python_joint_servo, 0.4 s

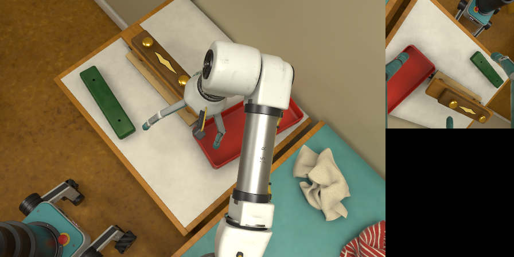R joints 94 52 -70 85 -80 105 127, 557 -223 212, -7 22 -97, 3 98 22, 175, tips 0 -96 200, 83 48 200, -83 48 200. Torso joints 280. Camera 314 -411 1018, 27 18 -94, 64 -76 3
arm.servo_j([1.639, 0.906, -1.220, 1.481, -1.389, 1.832, 2.221])
arm.gripper.move(0.175)
arm.move_thumb(0.000, -0.096, 0.200)
arm.move_index(0.083, 0.048, 0.200)
arm.move_middle(-0.083, 0.048, 0.200)
torso.move(0.280)

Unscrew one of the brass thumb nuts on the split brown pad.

arm.servo_j([1.816, 0.759, -1.386, 1.419, -1.444, 1.851, 2.206])
